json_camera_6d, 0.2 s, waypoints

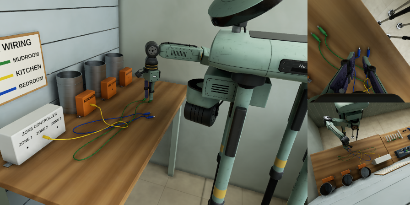R -20 -36 1194, -5 90 43, 45 41 -79, 20. Base. Camera 1432, 5 -90 -43
{"arm": {"position": [-0.020, -0.036, 1.194], "rotation": [0.890, -0.156, 0.427, 0.452, 0.406, -0.794], "gripper": 0.020}, "base": [0.000, 0.000, 0.000]}

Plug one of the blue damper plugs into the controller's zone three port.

{"arm": {"position": [-0.043, 0.037, 1.225], "rotation": [0.886, -0.158, 0.436, 0.461, 0.409, -0.788], "gripper": 0.034}, "base": [-0.001, 0.000, 0.000]}
